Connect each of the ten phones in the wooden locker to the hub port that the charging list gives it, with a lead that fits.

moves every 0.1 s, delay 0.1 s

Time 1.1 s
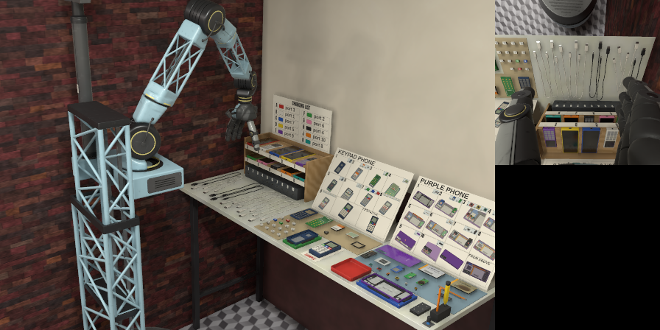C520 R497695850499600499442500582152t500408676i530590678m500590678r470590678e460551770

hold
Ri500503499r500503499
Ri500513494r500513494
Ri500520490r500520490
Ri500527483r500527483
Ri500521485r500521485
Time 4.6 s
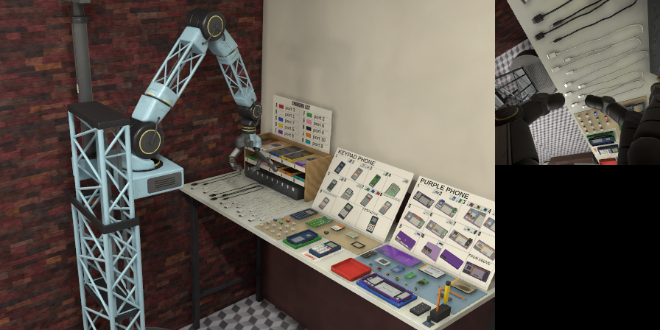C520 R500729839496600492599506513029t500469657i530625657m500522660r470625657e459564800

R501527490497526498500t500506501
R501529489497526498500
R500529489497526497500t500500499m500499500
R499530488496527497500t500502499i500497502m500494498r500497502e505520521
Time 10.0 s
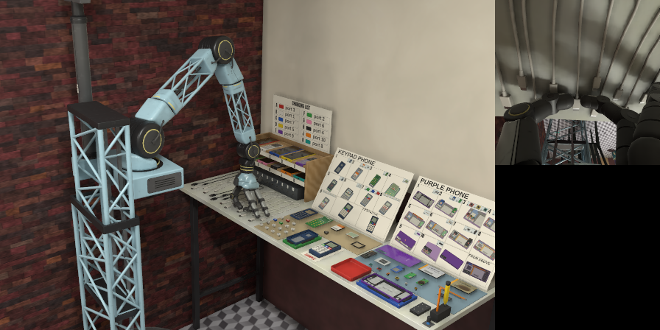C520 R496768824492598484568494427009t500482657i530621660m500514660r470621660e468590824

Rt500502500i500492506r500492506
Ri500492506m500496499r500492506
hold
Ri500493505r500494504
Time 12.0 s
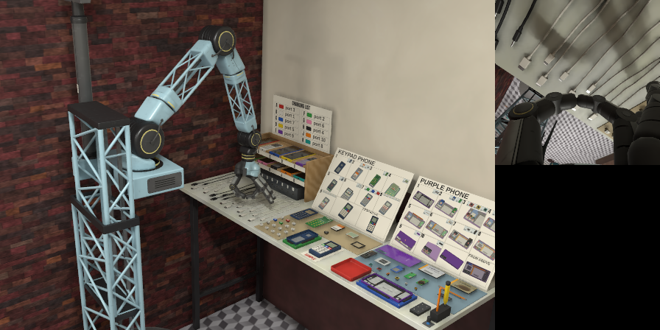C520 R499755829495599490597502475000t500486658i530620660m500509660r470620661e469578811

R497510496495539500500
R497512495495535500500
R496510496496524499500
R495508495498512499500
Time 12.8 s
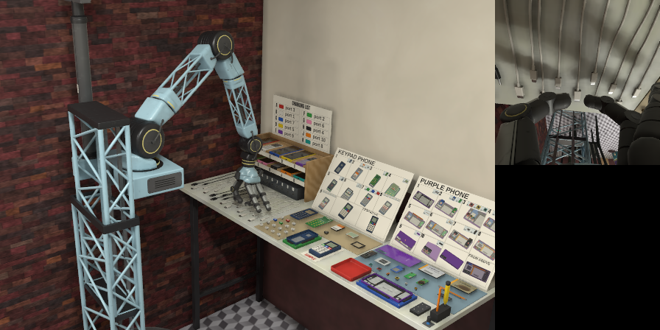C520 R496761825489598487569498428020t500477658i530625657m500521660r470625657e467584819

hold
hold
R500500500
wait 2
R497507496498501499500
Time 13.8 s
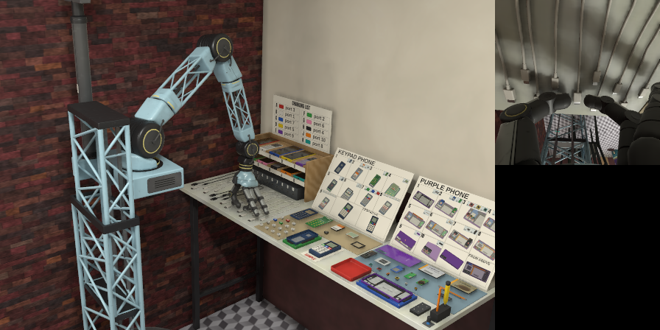C520 R495767823492598484569494427020t500477658i530625657m500521660r470625657e466588823

R500505500
R501503502
R503501503
R504500503
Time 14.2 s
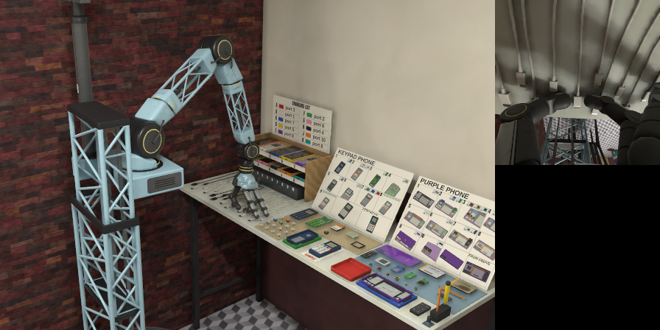C520 R495768824491598484569494427020t500477658i530625657m500521660r470625657e467590824

R504500504
R502501502
R501502501t500502501m500498500
Rt500505501m500495500
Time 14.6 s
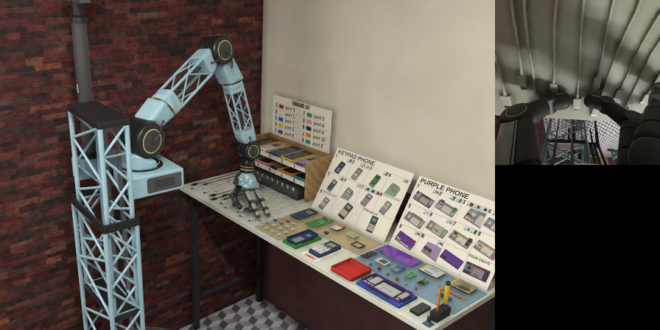C520 R496768824491598484569494428019t500478657i530625657m500521660r470625657e467590824

Rm500495500
Rt500504501m500495500
Rt500503500m500495500
Rt500503500m500500499
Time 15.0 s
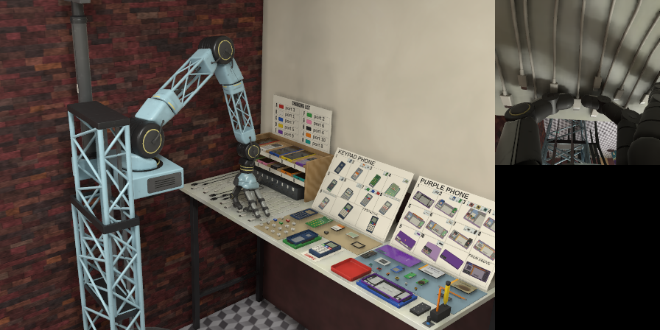C520 R496768824491598484569494428009t500483658i530625657m500515661r470625657e468590824

Rt500500499i500498501m500498498r500499501
Rt500500499i500493506m500496498r500495504
Ri500493506r500493506
Rt500501500i500492506r500493506
Ri500492506r500492506
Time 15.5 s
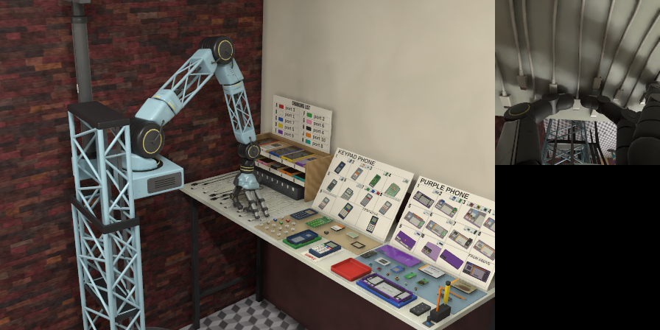C520 R496768824491598484569494428009t500482657i530617663m500515660r470619662e468590824

Ri500492506r500494504
Ri500492505m500496498
Ri500492505r500495503
Rr500494504
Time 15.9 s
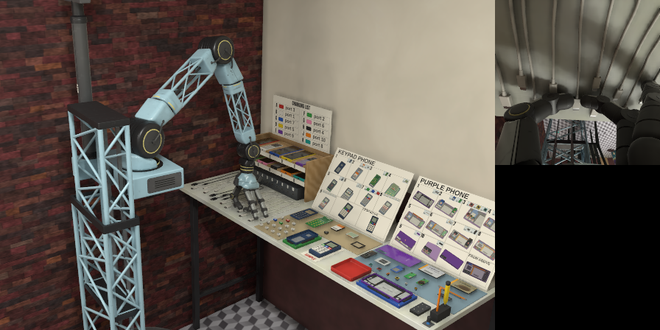C520 R496768824492598484569494428009t500482657i530613666m500514659r470612667e467590824

R500500501t500503499i500495503m500496498r500496502
R500496500i500498502m500496499r500501499
R500489500501494501500i500500501r500504498
R501481500503484502500i500501499m500495498r500504498
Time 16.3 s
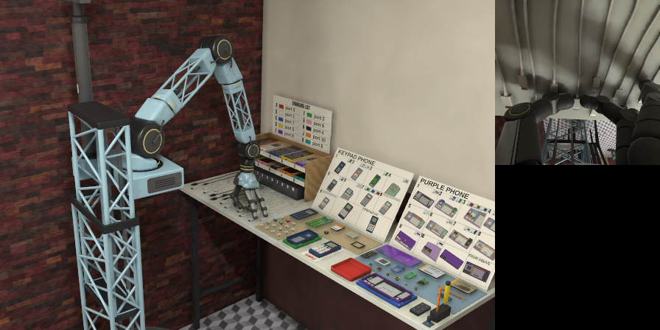C520 R496767825492598484569494428008t500483657i530612667m500514660r470609668e466590824

R503475503505471503500t500504498i500500499m500493497r500501499
R507473509507459504500t500504499m500495498
R509476513507453504500t500500501i500513490m500502502r500513490
R507486509504467502500t500502502m500500503
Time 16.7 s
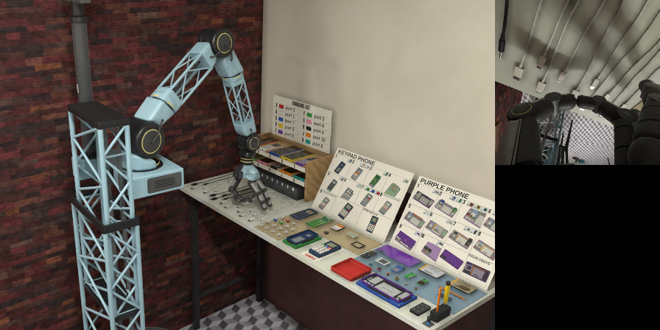C520 R498756828495599489596502472000t500486657i530615664m500508658r470615665e468579813

R503495504502486501500t500503501m500498502
Rt500504501m500497501
Rt500502499m500498499
Rt500502499i500495505m500497498r500497503
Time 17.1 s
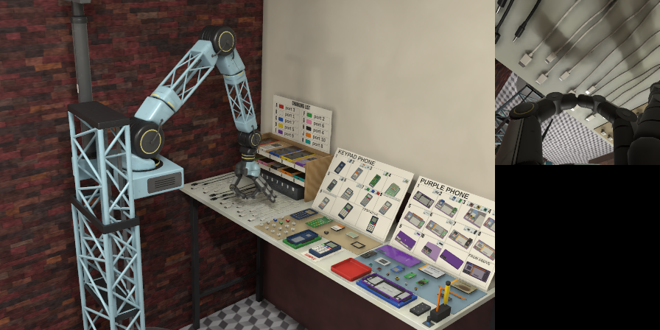C520 R499755829495599490599503485000t500488658i530624657m500508661r470625657e469578811

R500500500500503500500i500494505r500496503
R500499500499511500500t500498499i500496503m500502499r500498502
R500500498497523500500t500492500i500502498m500509500r500502498
R498505497496535499500t500489500i500506495m500512500r500503497
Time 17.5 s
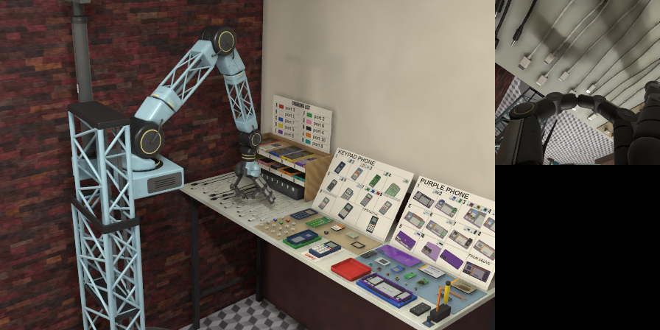C520 R499755828494599489595503470001t500486657i530620661m500511660r470623659e468579812

R497510496495540499500
R497512494495535499500m500506500r500504496
R497510494496525499500r500503497
R496509495498512499500r500503497
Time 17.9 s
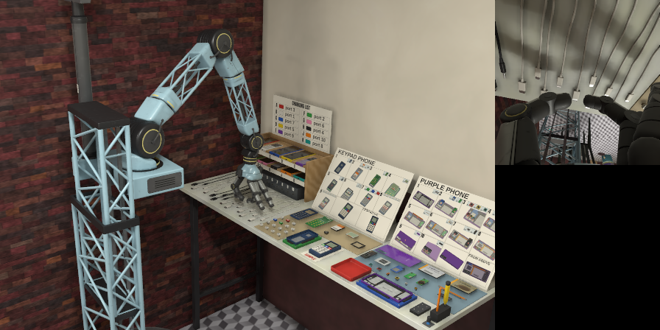C520 R498759826489599487571498430020t500477658i530625657m500521660r470620661e466583818

R496507496r500503497
R497504497500500500500r500503497
R498502498r500503497
R499501499r500503497
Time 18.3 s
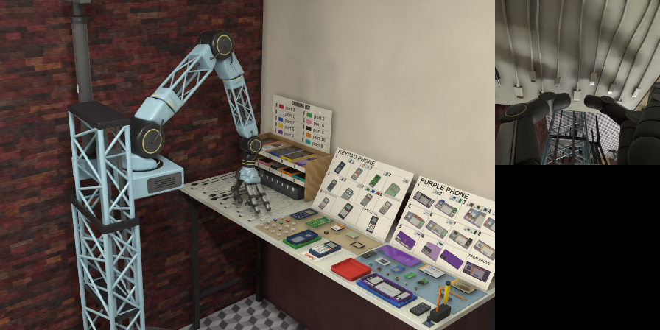C520 R497761825489598487568498427021t500477658i530625657m500521660r470618663e467584819

R499501499r500503497
R500501499
hold
hold
Rr500506495
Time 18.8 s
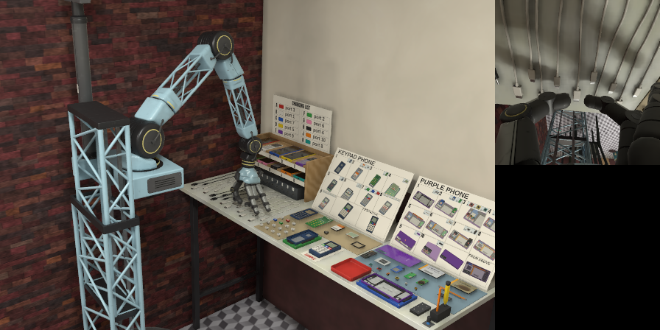C520 R496761825489598487569498427021t500477658i530625657m500521660r470616665e467584819

hold
R498505497500501500500
R495512494499503500500r500505496
R494516493499503500500r500505496
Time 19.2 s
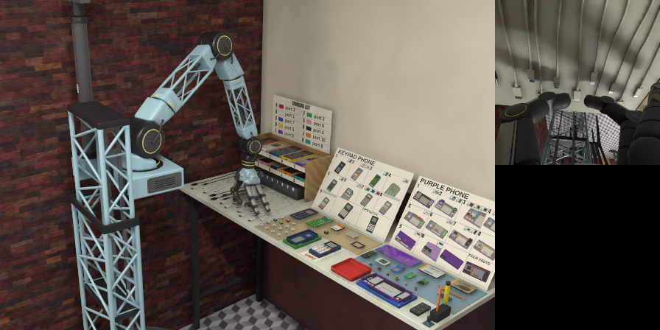C520 R495763824489598486567497426021t500477658i530625657m500521660r470619662e468586820

R496514496r500505496
R498509498r500504496
R500506499
R501504501r500503497
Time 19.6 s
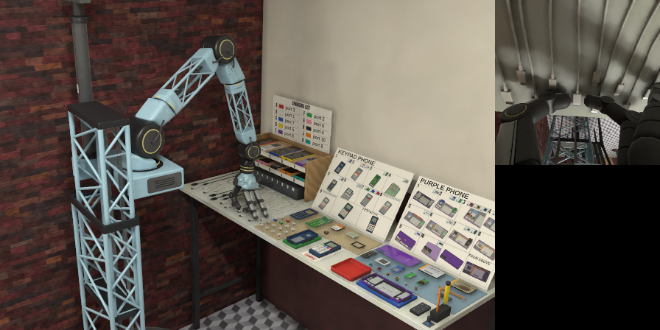C520 R494768823489598486566497425021t500477658i530625657m500521660r470622660e470589821

R503502503
R505500505r500505496
R507500506
Rr500502498
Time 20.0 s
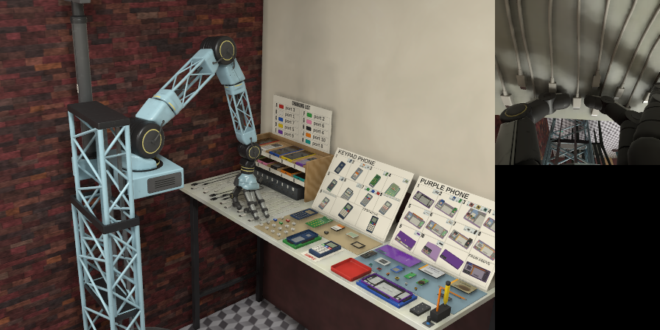C520 R496768824489598486567497425020t500477657i530625656m500521660r470625657e470590822

R502502501
Rt500503501m500496500
Rt500504501m500495500
R500502500
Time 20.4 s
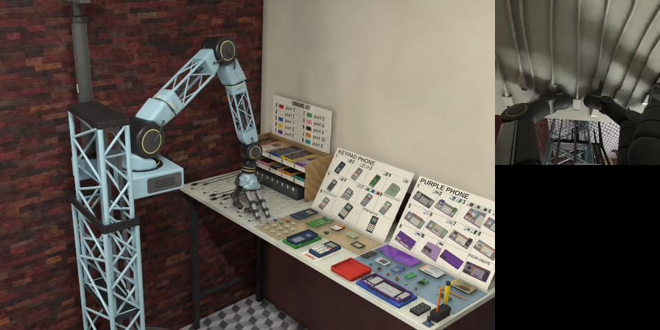C520 R496768824489598486567497426017t500479657i530625657m500519660r470625657e470590821

Rt500503501m500495500
Rt500503500m500495500
Rt500503500m500495500
Rt500501500i500499501m500497499r500499501
Rt500503499i500495504m500495497r500495504
